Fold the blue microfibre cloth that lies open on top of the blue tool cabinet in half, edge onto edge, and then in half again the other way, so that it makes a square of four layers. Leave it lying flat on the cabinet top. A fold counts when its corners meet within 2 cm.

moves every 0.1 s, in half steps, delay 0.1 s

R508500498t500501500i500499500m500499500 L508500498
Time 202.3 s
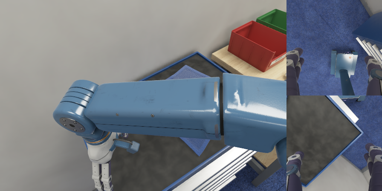C549 R467615294500600500474500403126t500425646i512574647m488574647e550546271 L438616185500600500526500596126t500575645i512426647m488426647e521546163

Rt500512500i500488500m500488500
R505500498
Rt500510499i500490499m500490499
R508502498t500507499i500490499m500490499
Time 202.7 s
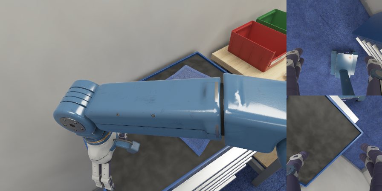C549 R467615294500600500474500403109t500436646i512562647m488562647e550546271 L438615186500600500526500596126t500575645i512426647m488426647e521546163

Rt500506500i500489500m500489500
Rt500506500i500488500m500488500
Rt500506500i500488500m500488500
Rt500507500i500488500m500488500
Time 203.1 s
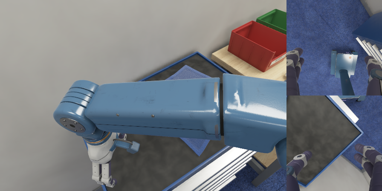C549 R467615294500600500474500403088t500444646i512549647m488549647e550546271 L437615186500600500526500596126t500575645i512426647m488426647e521546163

Rt500508500i500488500m500488500
R511498497t500509500i500488500m500488500
R511498497t500509500i500488500m500488500
Rt500509500i500488500m500488500
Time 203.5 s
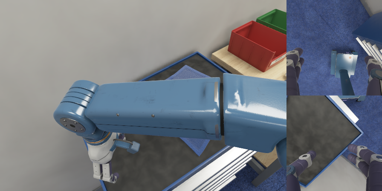C549 R467615294500600500474500403064t500454646i512535647m488535647e550546271 L437615186500600500526500596126t500575645i512426647m488426647e521546163

Rt500509500i500495500m500495500
Rt500512500i500496500m500496500
Rt500512500i500498500m500498500
Rt500501500
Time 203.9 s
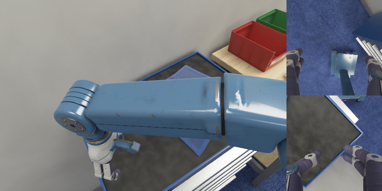C549 R467615294500600500474500403044t500466646i512527647m488527647e550546271 L437615186500600500526500596126t500575645i512426647m488426647e521546163

Rt500509498i500490498m500490498
R508496498t500505499i500497499m500497499 L511496497
R508486498t500514497i500492498m500492498e460538510 L511486497e462538511
R508470498t500501501i500504501m500504501e460520510 L510470499e460522510
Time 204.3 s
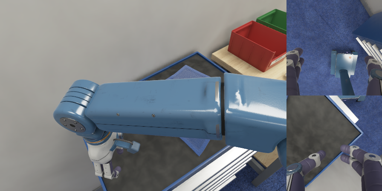C549 R467615294500600500474500403030t500474645i512521646m488521646e550546271 L438615185500600500526500596126t500575645i512426647m488426647e521546163

R508454498t500498501e460508510 L508456498e459512512
R511444497e460506510 L511446497e460508510
R511452497e460512510 L512454495e460512510
R511462497e459516512 L513462498e459516512
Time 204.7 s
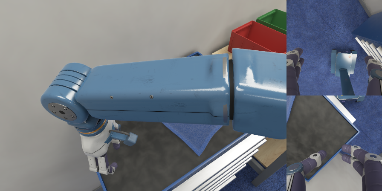C549 R467604294499600500474500403032t500475645i512524646m488524646e551537271 L438605186499600500526500596126t500575645i512426647m488426647e521538163

R511468497i500501500m500501500e457518511 L511468497499500497500e457518513
R511466497499500497500e458514511 L511466497e457516513
R513462498e457512513 L514464496e457512511
R514464496e457514511 L515464497e459512512
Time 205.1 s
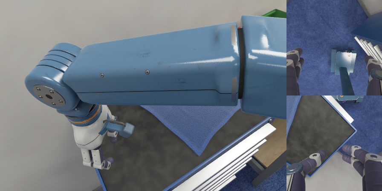C549 R467596294500600500474500403034t500474645i512525647m488525647e551529271 L437596186500600500526500596126t500575645i512426647m488426647e521529163

R515472497e457514511 L516472495e457516511
R515486497e457524513 L516488495e457526513
hold
hold
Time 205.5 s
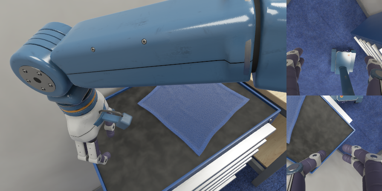C549 R467590294499600500474500403034t500474645i512525647m488525647e551520271 L438590185499600500526500596126t500575645i512426647m488426647e521521163

hold
hold
R517506498499502497500
R527508517500514500500
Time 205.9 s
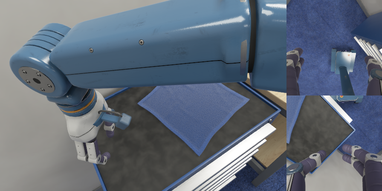C549 R467590294499600500474500404034t500474645i512525647m488525647e551520271 L438590186500600500526500596126t500575645i512426647m488426647e521521163

R537510541502528501500
R548514565504544502500
R559518580503556504500 L514506499
R565520593503570506500
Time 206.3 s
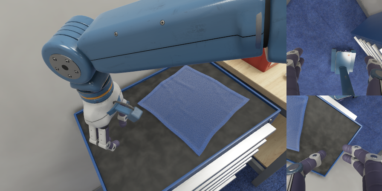C549 R472592302499600502456501410034t500474645i512525647m488525647e555517276 L438590185500600500526500596126t500575645i512426647m488426647e521520163

R567520598505582507500
R569520599505590507500
R569522599505594507500
R566522596504596509500
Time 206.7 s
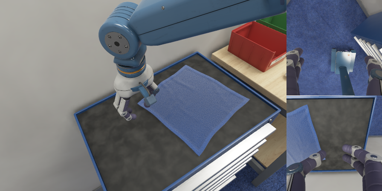C549 R487598324495600505411498455034t500474645i512525647m488525647e566515290 L438590185500600500526500596126t500575645i512426647m488426647e521521163

R563520592503594511500
R564520590502594513500
R564520590502596513500
R565520589502596513500
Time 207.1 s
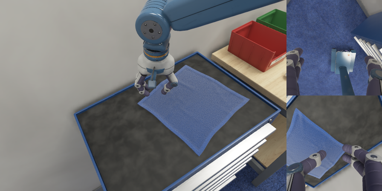C549 R498603343492599510403490521034t500474645i512525647m488525647e578517304 L438590186500600500526500596126t500575645i512426647m488426647e521521163

R562520587501594514500
R564522588500594516500
R565522589499594518500
R567524589498594520500
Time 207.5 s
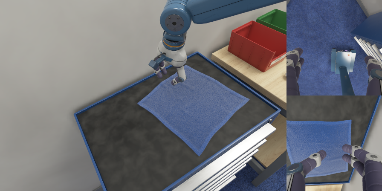C549 R509608361489598515439481577034t500474645i512525647m488525647e589524316 L438590185500600500526500596126t500575645i512426647m488426647e521521163

R568524588497594519500
R571526591496594520500
R571528594496594520500
R572532597495590522500
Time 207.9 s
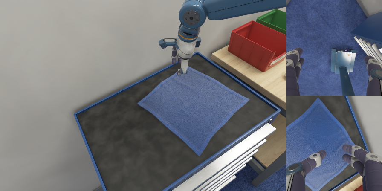C549 R520615380486597520502480598034t500474645i512525647m488525647e599534325 L438590185500600500526500596126t500575645i512426647m488426647e521521163

R571536599495586522500
R567538594496578520500
R563540589497570519500
R548540574499550513500
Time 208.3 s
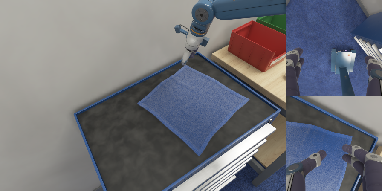C549 R531624401484596524559490580034t500474645i512525647m488525647e602545331 L438590186500600500526500596126t500575645i512426647m488426647e521521163

R538540560500534509500
R523534538502518505500
R512526520
R510512503
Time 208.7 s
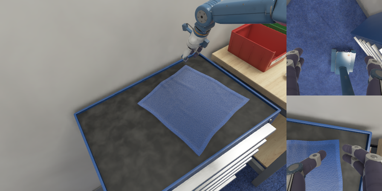C549 R536633414483595526575495566034t500474645i512525647m488525647e594553332 L438590186499600500526500596126t500575645i512426647m488426647e521520163

hold
hold
R516492488
hold
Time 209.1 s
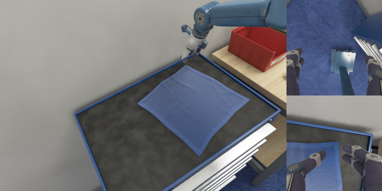C549 R535635415483595527575495566034t500474645i512525647m488525647e590555332 L438590185499600500526500596126t500575645i512426647m488426647e521521163

hold
R514518496504502500500
R512544502508502502500
R511556504508500502500
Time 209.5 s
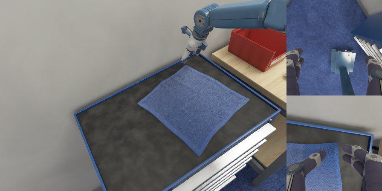C549 R535638416482594528575494566034t500474645i512525647m488525647e590556332 L438590185500600500526500596126t500575645i512426647m488426647e521521163

R511554504508500502500
R512546500
R510530494502502501500
R510510490
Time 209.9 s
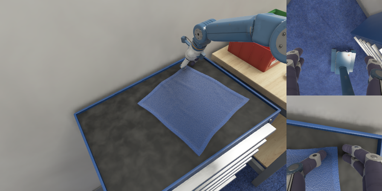C549 R535649419481593532575493566034t500474645i512525647m488525646e586564332 L438590186499600500526500596126t500575645i512426647m488426647e521521163

R513510489
Rt500498501m500499501
Rt500497501
Rt500502501i500495500m500496501
R515504490t500503501
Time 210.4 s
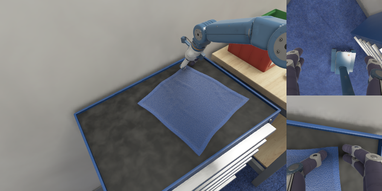C549 R535649419481593532575493566033t500476645i512525647m488526646e584566332 L438590185499600501526500596126t500575645i512426647m488426647e521521163

R515500490501502498500i500495500
R514500492502502496500t500504500i500495500m500495500
Rt500505500i500495500m500495500
R515500490502502496500i500495500m500495500
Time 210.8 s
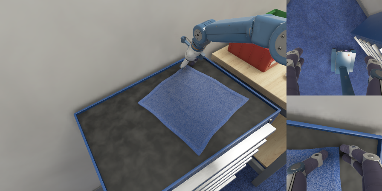C549 R535649419482593533575492566026t500479645i512519647m488524647e585565332 L438590185500600500526500596126t500575645i512426647m488426647e521521163

Rt500504500i500495500m500495500 L512506500
R515500490503502495500t500504501i500495500m500494500
R515500490505504496500t500504501i500495500
R513500489506504494500t500504501i500495500m500494500
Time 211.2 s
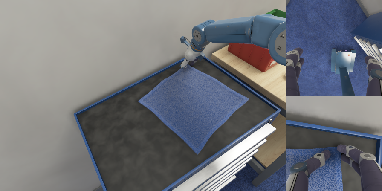C549 R535649419484592534575489565016t500484645i512513647m488521647e584564332 L438590185500600500526500596126t500575645i512426647m488426647e521521163

R515500490506504494500t500504500i500495500m500494500
R516500491504502493500t500504500i500495500m500494500
R516500491504502493500t500504500i500495500m500493499
Rt500504501i500495500
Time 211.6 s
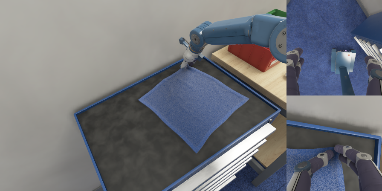C549 R534649419487592538575484564005t500490645i512508647m488516647e584563331 L438590185500600500526500596126t500575645i512426647m488426647e521521163

Rt500504501i500495500m500493500
Rt500502500i500495500m500493499
R516498491t500506497i500495498m500492497
R515482485499500497500t500520489i500485492m500481492
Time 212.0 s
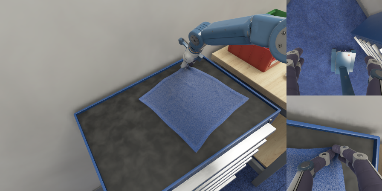C549 R534649419488591539575482564000t500493646i512503647m488516649e583563331 L438590185500600500526500596126t500575645i512426647m488426647e521521163

R514460478498496495500t500530481i500477486m500472487
R517434466495484488500t500531480i500477486m500472486
R524418452491472479500t500523486i500482490m500480490
R536420440486458472500t500517490i500488493m500484493
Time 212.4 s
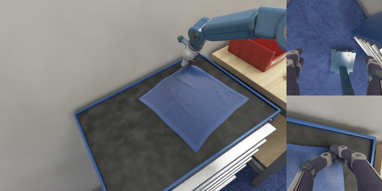C549 R534643416490593537570481568000t500497644i512499645m488511647e587557331 L438590186500600500526500596126t500575645i512426647m488426647e521521163

R543430435482448467500t500518490i500487493
R548446437477444467500t500521487i500484491m500481491
R551458441473444469500t500524485i500481489m500478490
R551466441472442473500t500526482i500479487m500476488
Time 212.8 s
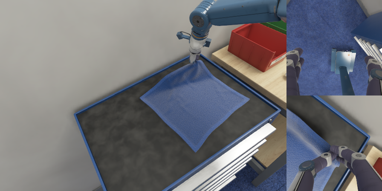C549 R539630405499597524537478590000t500497644i512500646m488511647e595548331 L438590185500600500526500596126t500575645i512426647m488426647e521521163

R552472439472442476500t500528479i500477485m500474486
R554476439470440476500
R557482442468440480500
R558490445466440483500
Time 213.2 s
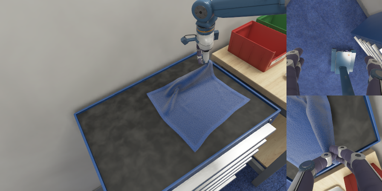C549 R547624394510599507493494600000t500498644i512498645m488511646e599546331 L438590185500600500526500596126t500575645i512426647m488426647e521521163

R558496445465440485500
R558500445463442489500
R558506448462444490500
R560512449460442494500t500526482i500481488m500476488
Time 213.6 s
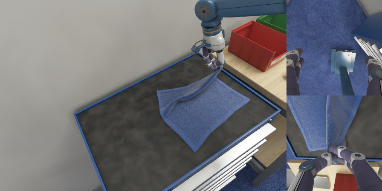C549 R555624383521597489451520585000t500498644i512497644m488511646e603547331 L438590186500600500526500596126t500575645i512426647m488426647e521521163

R562518450459444496500t500527481m500476487
R562524454460448498500t500526482m500476488
R559530459462454499500t500527481m500476487
R552532467468464501500t500526482m500476488
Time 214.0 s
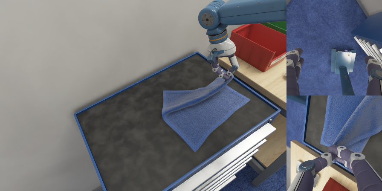C549 R565629374531591473423541549000t500498644i512497644m488510646e606551333 L438590185500600500526500596126t500575645i512426647m488426647e521521163

R544528474476474503500t500521487i500486492m500481491
R532514483486486501500t500516491i500490495m500485494
Rt500512493i500493496m500488495
hold
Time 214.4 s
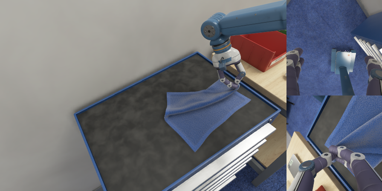C549 R571636370536586464415546524000t500498644i512497645m488510646e605555334 L438590186500600500526500596126t500575645i512426647m488426647e521521163

hold
Rt500513493i500491495
R516494491500500500500
R525502488497496501500
R535512485493494501500
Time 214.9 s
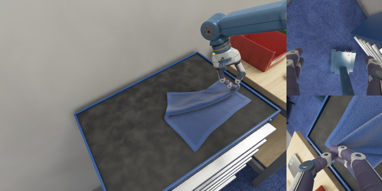C549 R571636370537586464415546524000t500498644i512499645m488511646e605555334 L438590186500600500526500596126t500575645i512426647m488426647e521521163

R540522485490492501500
R539526487490490501500
R532524488493492501500
R521514491
